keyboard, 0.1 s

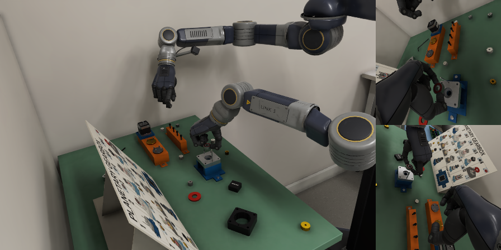R -96 434 968, 0 100 0, -15 0 -99, 25, tips 16 19 106, 16 75 108, 6 44 74, -10 40 66, -22 40 60. L 14 522 803, 1 100 1, 87 0 -49, 10, tips 18 -29 106, 18 -64 108, 6 -44 64, -10 -43 57, -22 -42 52. Base. Camera 607, -4 47 88, 100 9 0

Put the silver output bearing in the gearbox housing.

R> x1 L> f8 x10
